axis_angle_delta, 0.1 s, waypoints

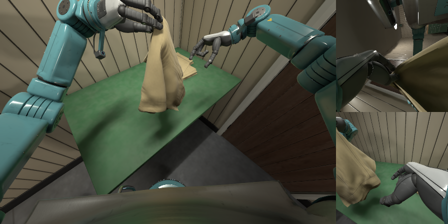R 590 -168 289, -46 55 -70, 77 64 0, 44, tips 15 6 125, 15 87 126, 6 44 73. L 480 1 452, 11 -95 -29, 71 28 -65, 1, tips 20 -37 124, 22 -55 126, 4 -51 126. Base. Head -4 54. Camera 141 -5 551, 58 -4 -81, -7 -100 0

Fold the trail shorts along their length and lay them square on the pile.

right position: -0.9 7.3 -0.4; rotation: 0.73 0.65 0.21 9.0; gripper: 5.0; thumb: 0.0 -0.4 -0.1; index: 0.0 0.4 -0.1; middle: 0.0 -0.1 0.1
left position: -0.1 -0.1 0.1; rotation: -0.29 0.06 0.96 0.3; gripper: 0.0; thumb: -0.1 -3.0 -1.5; index: -0.4 2.3 -1.1; middle: 0.1 1.2 -0.7
base: 0.0 0.1 -0.1
